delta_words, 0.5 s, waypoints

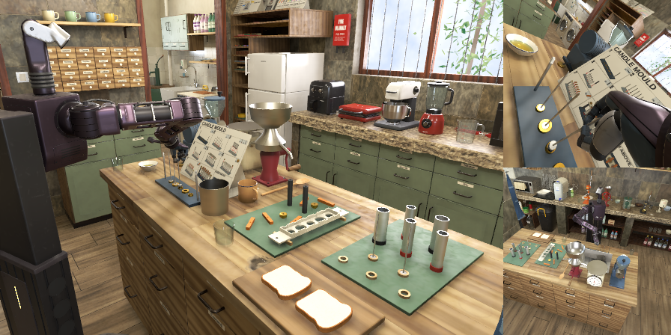R -328 494 1490, 3 100 9, 34 -9 94, 0, tips 15 31 90, 16 44 91, 6 37 56, -8 35 50, -18 34 45. Base. Camera 1537, 0 33 94, 100 1 0

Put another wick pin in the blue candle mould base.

R right 2 down 2 near 2 ccw 1t501503499i501498499m500500501r500500500l500500500 B500500500
